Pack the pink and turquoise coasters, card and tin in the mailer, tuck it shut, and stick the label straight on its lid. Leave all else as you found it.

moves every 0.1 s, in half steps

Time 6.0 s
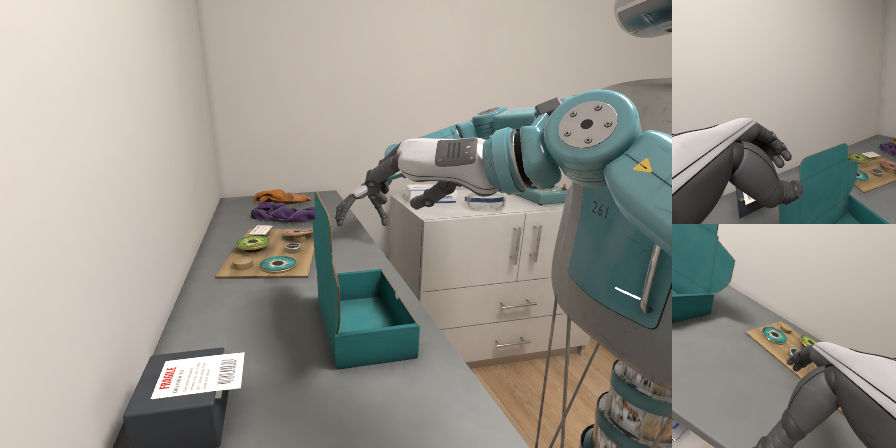C519 R514591520496596474402491484096t515480619i521614619m504614621e610525529 L517533374475566571594535500031t515476624i521430625m504430625e585545282

B529440531
B528443530
B527446528
B525450526
B522454524
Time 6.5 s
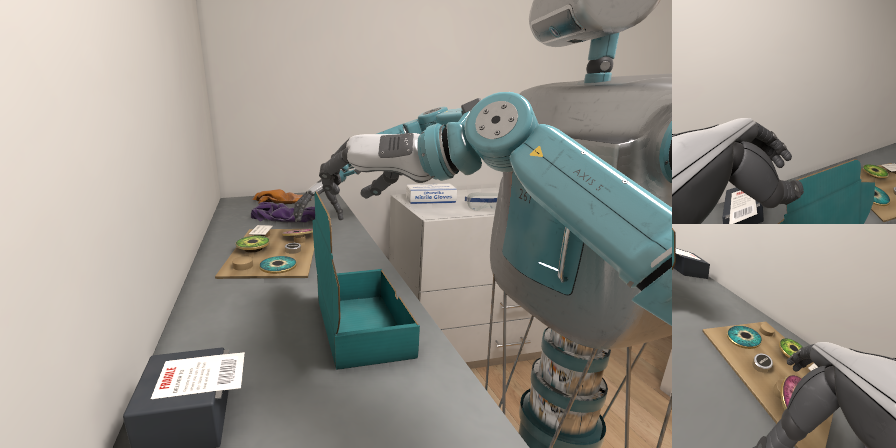C519 R483591534499596474404491473096t515480619i521614619m504614621e577525554 L502533389468567567593534510031t515476624i521430625m504430625e580545306

B519460521
B515467517
B512475513
R502498499500500500500 B508482510
B505490506
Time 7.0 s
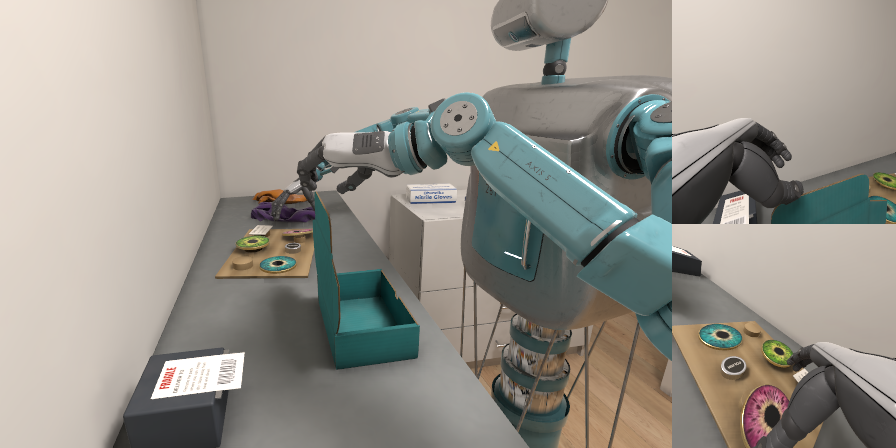C519 R467591540500596473406491468096t515480619i521614619m504614621e558526566 L495533396464567565593534516031t515476624i521430625m504430625e577545318

hold
hold
hold
R500500500
hold
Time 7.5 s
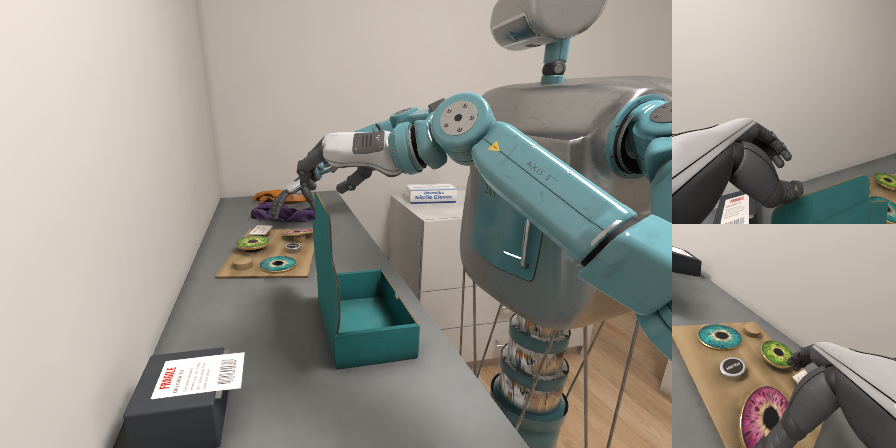C519 R467591539500596473406491468096t515480619i521614619m504614621e557526566 L495533396464567565593535516031t515476624i521430625m504430625e576545318

hold
hold
R500522507
R500546514
R500554514
R501550512502502499500
